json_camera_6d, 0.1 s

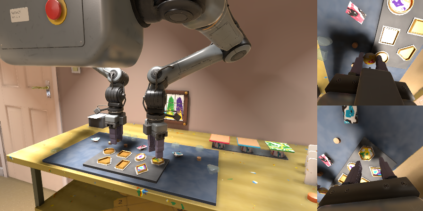R -13 178 690, -2 98 20, 49 18 -85, 51. L -193 156 820, -2 98 20, -33 18 -93, 39. Base. Camera 387, 2 -98 -20
{"right": {"position": [-0.013, 0.178, 0.690], "rotation": [0.871, -0.084, 0.485, 0.492, 0.182, -0.851], "gripper": 0.051}, "left": {"position": [-0.193, 0.156, 0.820], "rotation": [0.943, 0.082, -0.322, -0.332, 0.183, -0.925], "gripper": 0.039}, "base": [0.000, 0.000, 0.000]}

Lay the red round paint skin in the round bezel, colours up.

{"right": {"position": [0.024, 0.172, 0.724], "rotation": [0.899, -0.072, 0.431, 0.437, 0.187, -0.880], "gripper": 0.051}, "left": {"position": [-0.213, 0.168, 0.792], "rotation": [0.943, 0.084, -0.321, -0.331, 0.182, -0.926], "gripper": 0.039}, "base": [0.000, 0.000, 0.000]}
